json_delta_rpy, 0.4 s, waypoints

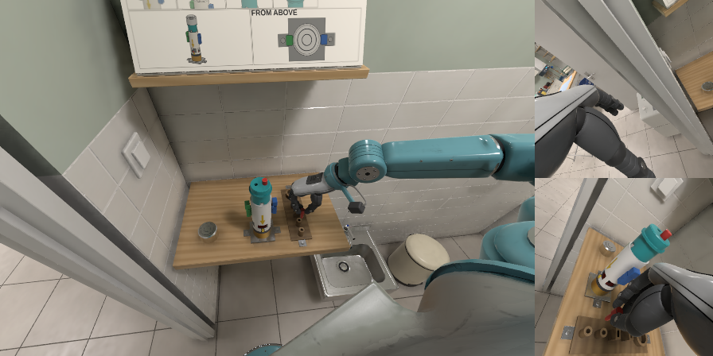R 372 -283 144, 0 0 -100, 75 66 0, 5, tips 14 34 124, 22 56 126, 5 53 124. L 284 292 508, 0 0 -100, -100 0 0, 96, tips 15 12 123, 21 -106 124, 4 -106 125. Base. Head -28 45. Camera 126 -39 604, 62 -33 -71, -47 -88 0

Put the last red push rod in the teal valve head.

{"right": {"position": {"x": 13.3, "y": 36.9, "z": 94.7}, "rotation": {"roll": 0.0, "pitch": 0.0, "yaw": -6.9}, "grip": 0.00, "thumb": {"thumb_x": 4.0, "thumb_y": 12.0, "thumb_z": -4.0}, "index": {"index_x": -2.0, "index_y": -10.4, "index_z": -4.0}, "middle": {"middle_x": 0.0, "middle_y": -3.0, "middle_z": -1.0}}, "left": {"position": {"x": 0.2, "y": 0.0, "z": 0.4}}, "base": {"forward": -0.2, "left": 0.1, "turn_left": 0.0}, "head": {"pan": 0.1, "tilt": -0.1}}
